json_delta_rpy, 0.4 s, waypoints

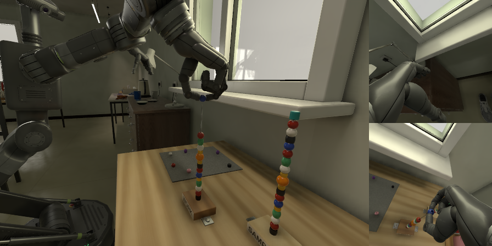R 271 -770 271, 8 12 -99, 81 -59 0, 3, tips 18 33 107, 18 58 109, 6 44 66, -10 41 60, -21 40 54. L 497 -86 362, 0 0 -100, -100 0 0, 96, tips 15 12 123, 21 -106 124, 4 -106 125, -13 -107 122, -28 -104 102. Camera -2 -1010 315, 65 72 -25, 74 -67 2

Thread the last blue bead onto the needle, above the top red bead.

{"right": {"position": {"x": -0.3, "y": 0.9, "z": -2.9}, "rotation": {"roll": -0.1, "pitch": 0.0, "yaw": 0.0}, "grip": 0.01, "thumb": {"thumb_x": 0.4, "thumb_y": 1.3, "thumb_z": -1.9}, "index": {"index_x": 0.9, "index_y": -5.3, "index_z": -2.5}, "middle": {"middle_x": 0.0, "middle_y": 0.0, "middle_z": -0.1}, "ring": {"ring_x": -0.2, "ring_y": -0.2, "ring_z": 0.5}, "little": {"little_x": 0.4, "little_y": -0.5, "little_z": 0.6}}, "left": {"position": {"x": -0.8, "y": -0.2, "z": 0.5}, "rotation": {"roll": 0.0, "pitch": -0.1, "yaw": 0.0}}}
